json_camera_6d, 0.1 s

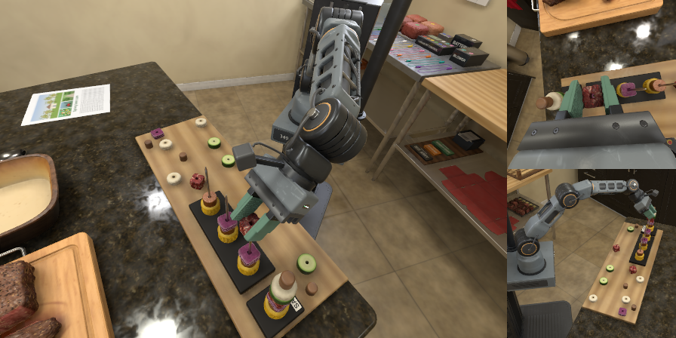R -7 87 389, -63 74 23, -55 -63 54, 32. Base. Camera 552, 5 -68 -74
{"arm": {"position": [-0.007, 0.087, 0.389], "rotation": [-0.549, -0.215, -0.807, -0.551, -0.633, 0.544], "gripper": 0.032}, "base": [0.000, 0.000, 0.000]}

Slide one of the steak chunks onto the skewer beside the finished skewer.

{"arm": {"position": [-0.008, 0.110, 0.413], "rotation": [-0.550, -0.215, -0.807, -0.551, -0.632, 0.544], "gripper": 0.029}, "base": [0.000, 0.000, 0.000]}
